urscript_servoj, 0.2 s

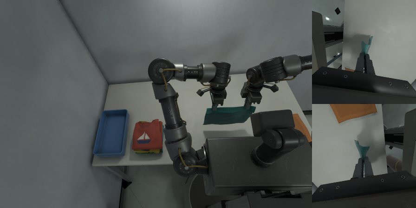R joints 132 14 -98 120 -66 45 112, 356 -76 273, -17 0 -99, -99 2 17, 6. L joints 130 16 -97 120 -70 45 108, 359 87 273, -17 0 -98, 98 -2 -17, 4. Torso joints 634. Base. Camera -127 278 1074, 55 13 -83, 1 -99 -14
servoj([2.2995, 0.2527, -1.7154, 2.0868, -1.1599, 0.7918, 1.9603]) # right
rq_move(242) # right
servoj([2.2705, 0.2847, -1.6856, 2.0936, -1.2139, 0.7871, 1.8876]) # left
rq_move(246) # left
set_torso([0.634])
set_base([0.000, 0.000, 0.0000])

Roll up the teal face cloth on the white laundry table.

servoj([2.2915, 0.2534, -1.7187, 2.0846, -1.1582, 0.7919, 1.9569]) # right
rq_move(239) # right
servoj([2.2634, 0.2825, -1.6904, 2.0890, -1.2141, 0.7896, 1.8827]) # left
rq_move(252) # left
